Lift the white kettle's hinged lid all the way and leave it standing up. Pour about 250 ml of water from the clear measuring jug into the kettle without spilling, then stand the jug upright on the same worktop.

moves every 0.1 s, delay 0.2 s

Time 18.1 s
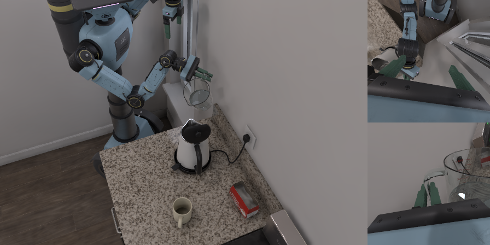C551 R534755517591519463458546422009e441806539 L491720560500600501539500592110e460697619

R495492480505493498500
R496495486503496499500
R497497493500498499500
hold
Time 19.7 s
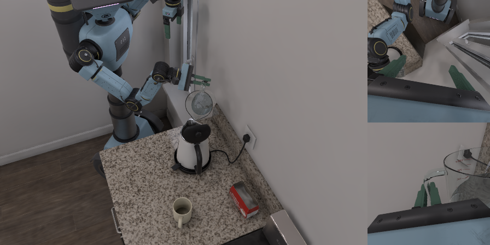C551 R531747502598514483479577440009e442802530 L491720560500600501539499592110e460697619

R498496495505500498500
R498496495505500498500e503498504
R497496496505500498500
R498496496505500498500
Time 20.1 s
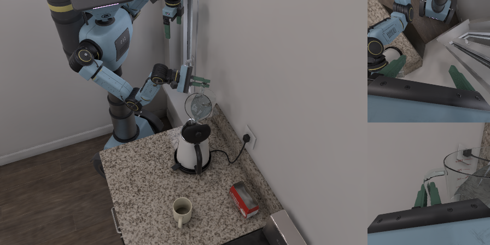C551 R530746499598512483481583448009e442801530 L491720560500600501539500592110e460697619

R498496495505500498500
R497496494504500498500
R497496494504500498500
R498496494505500498500
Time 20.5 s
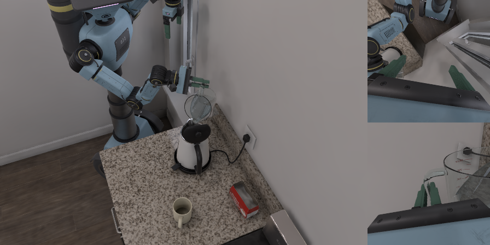C551 R529745497598510485484588455009e443800531 L491720560500600501539500592110e460697619

R498496494505500498500
R497497494505500498500
R497497494505500498500
R498497494505500498500
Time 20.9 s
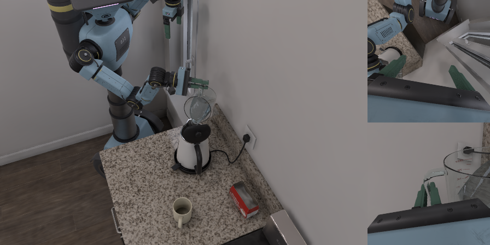C551 R528743494599509485486592462009e444800531 L491720560500600501539499592110e460697619

R498497494505500498500
R497496494505500498500
R497496494505500498500
R498497494504500498500
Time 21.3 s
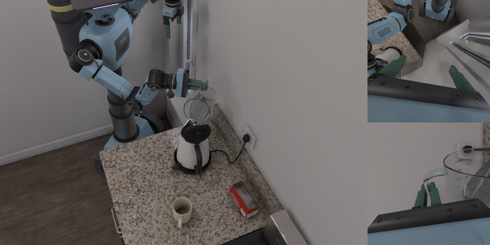C551 R527742491599507486489595470009e444799530 L491720560500600501539499592110e460697619

R498497496504500499500e503497503
hold
R500499500
hold
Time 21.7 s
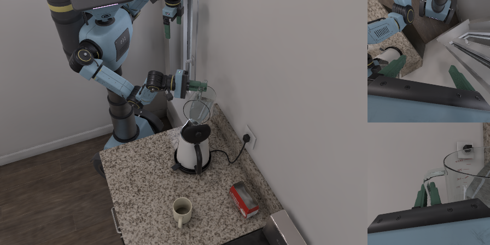C551 R526741489599506486491597476009e445798530 L491720560500600501539500592110e460697619

hold
hold
hold
hold
